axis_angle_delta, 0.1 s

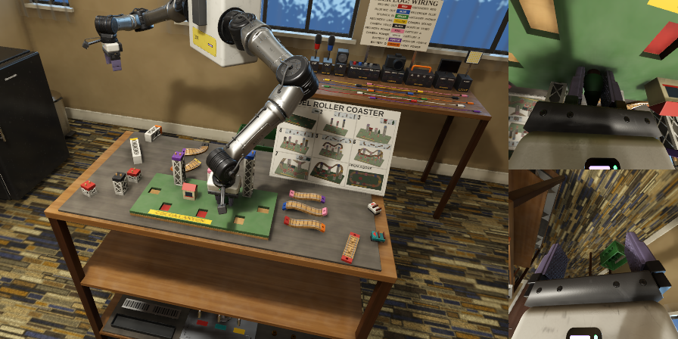R 385 -340 207, 0 0 -100, 0 -100 0, 94. L 321 586 51, -18 -20 -96, 72 -69 0, 28. Base. Camera 754 1316 782, -48 -65 -58, -83 56 6

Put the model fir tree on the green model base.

right position: 0.0 0.0 0.0
left position: 0.0 0.0 -0.2; rotation: 0.64 -0.72 -0.26 0.2; gripper: 3.9
base: 0.0 0.0 0.0
